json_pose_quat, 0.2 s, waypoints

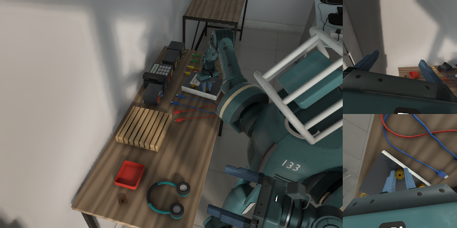R -161 -686 53, 1 0 -100, 99 -10 1, 23. L 367 67 557, 57 -82 -7, -82 -55 -17, 110. Base. Camera 614 296 1112, -34 -61 -71, -86 50 -2
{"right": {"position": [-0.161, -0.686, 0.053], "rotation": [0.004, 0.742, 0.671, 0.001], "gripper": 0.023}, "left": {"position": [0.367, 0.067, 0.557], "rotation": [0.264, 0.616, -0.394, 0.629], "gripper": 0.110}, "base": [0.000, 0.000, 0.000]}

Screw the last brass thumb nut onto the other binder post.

{"right": {"position": [-0.161, -0.684, 0.052], "rotation": [-0.001, 0.730, 0.684, 0.006], "gripper": 0.038}, "left": {"position": [0.366, 0.067, 0.557]}}
